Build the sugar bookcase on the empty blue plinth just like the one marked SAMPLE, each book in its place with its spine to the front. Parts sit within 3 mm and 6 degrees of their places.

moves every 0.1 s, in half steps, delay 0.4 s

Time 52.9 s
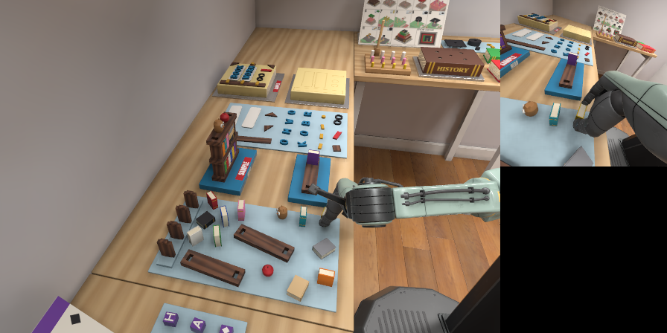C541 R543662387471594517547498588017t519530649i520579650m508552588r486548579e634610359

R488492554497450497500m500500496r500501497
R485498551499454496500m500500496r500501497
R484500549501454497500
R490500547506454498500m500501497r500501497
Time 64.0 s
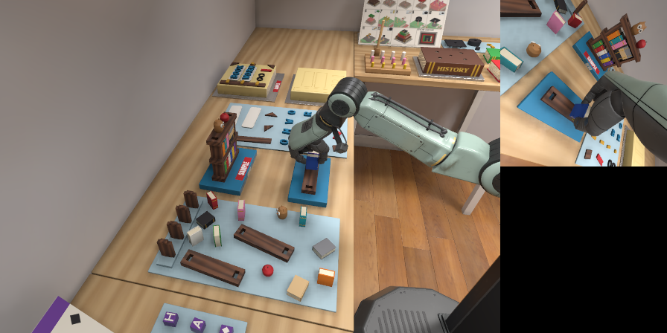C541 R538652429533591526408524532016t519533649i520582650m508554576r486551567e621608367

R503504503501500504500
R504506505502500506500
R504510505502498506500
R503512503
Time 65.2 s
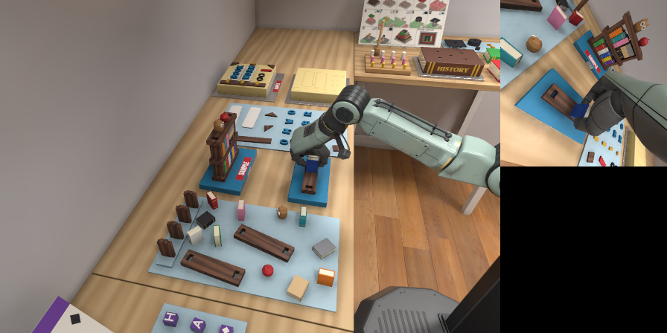C541 R539656430529592527407520532016t519533649i520582650m508554576r486551567e624609365

R500502500
Ri500501500
Rt500499500i500501500
Rt500497500i499503500
R500498500t501492500i500506500m500499504r500499503
R500492500i500505500m500498508r500499506
R500480500t500496500i500502500m500498509r500499506
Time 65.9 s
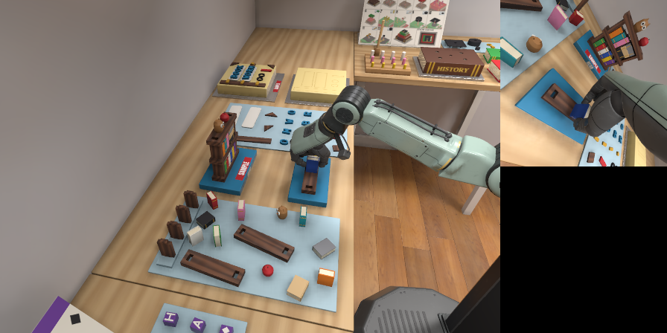C541 R539657430529592527407520532019t519531649i520584650m508554576r486551567e624609365

R497462499m500500507r500499507
R494450496500498500500m500500505r500499506
R476460483499492503500r500499505
R455476466497484503500m500500502
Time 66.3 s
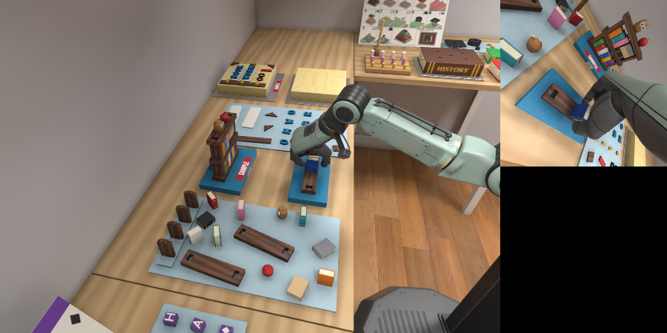C541 R539655430529592527407520532028t520524649i520590650m508552582r487550572e624609365

R429488450496474506500
R409496436495468508500m500500501
R400500429495466508500
R398500428493464509500
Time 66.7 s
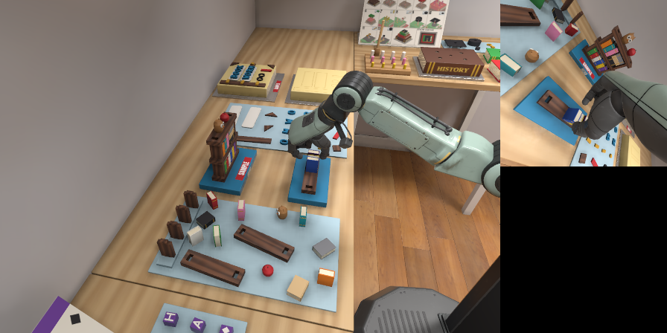C541 R535647428526592528406519528028t519523649i519589650m508552588r487549579e622609366

R400500429490462508500
R398500430490462508500
R398500430490464508500
R398500430490464508500
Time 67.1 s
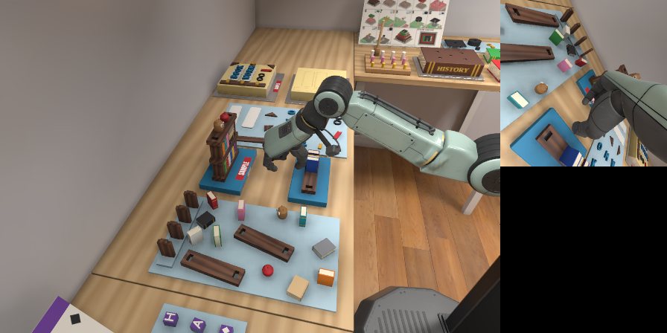C541 R515646414515594530401514503028t519523649i519589650m508552589r487549580e615607368

R396500430488464509500
R398500430488464509500
R405502436490466508500
R413508441490470506500
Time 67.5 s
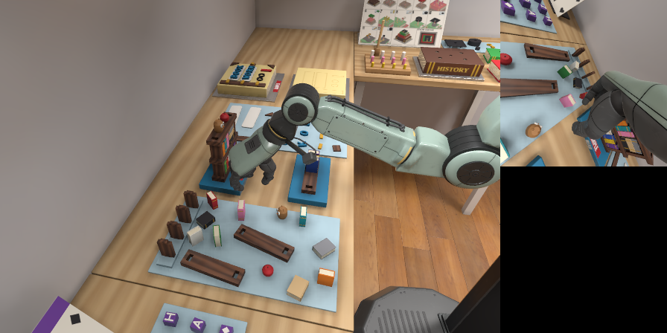C541 R492646398502596526404509475028t519523649i519589650m508552589r487549580e601603370

R426518453491476505500
R443530464493482505500
R460536474494486502500
R478528487496492501500
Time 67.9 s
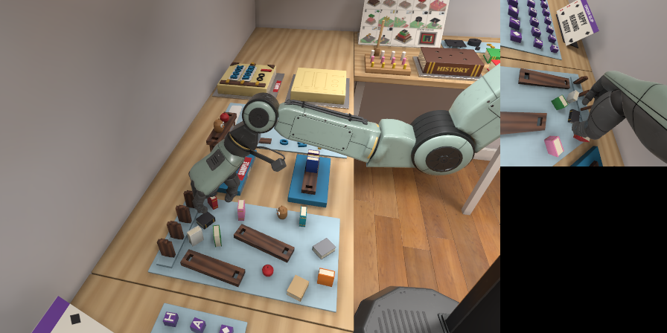C541 R470646383492598519413503450028t519523649i519589650m508552589r487549580e584595371

R492518497
R500508500499500503500
hold
hold
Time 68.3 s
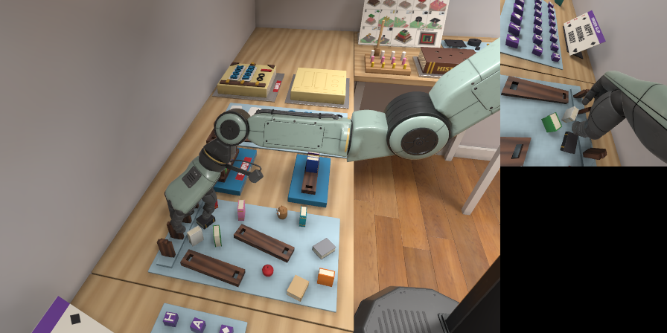C541 R458653375489599513421500439028t519523649i519589650m508552589r487549580e570586372

hold
R500506500t500501500i500499500
R500510500500498500500t500505499i500495499m500500499r500500499
R500514500t500501500i500498500m500501501r500499500
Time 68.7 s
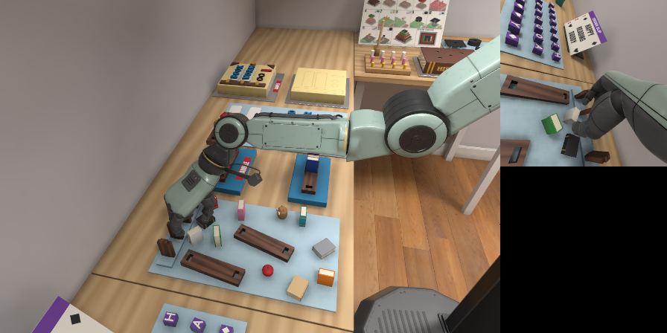C541 R458654374488599513421498439028t519523649i519589650m508552589r487549580e569585373

R500516500
R500520500
R500520500
R502516499
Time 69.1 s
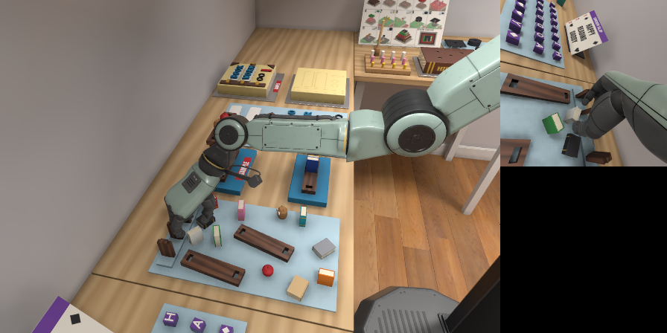C541 R458656374488598513421498438024t519526648i520587650m508552589r487549579e569585373

R500510500
hold
hold
hold
